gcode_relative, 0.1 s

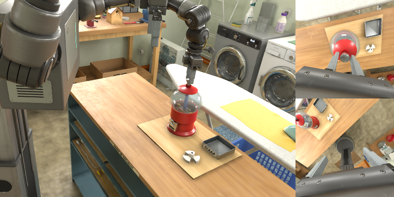R 379 -77 579, 0 0 -100, 0 -100 0, 110. L 608 269 283, 0 0 -100, 9 -100 0, 35. Base. Camera 283 -896 828, 11 87 -49, 99 -7 8

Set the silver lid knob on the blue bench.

T2 G91 G1 X-0.2 Y-0.2 Z-0.3 A0.0 B0.0 C-11.3 S35.4
